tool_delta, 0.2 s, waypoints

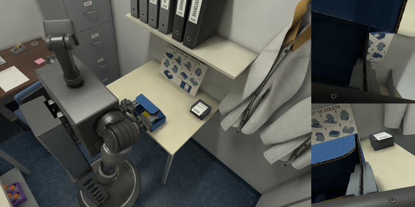R 53 1001 710, 77 15 62, 62 1 -78, 3. L -70 1002 849, 70 15 70, -71 1 71, 3. Base. Camera 1138, 4 77 64, 100 -5 0

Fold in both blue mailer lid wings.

R477498492502501499502 L522498492502499501501 B500500500
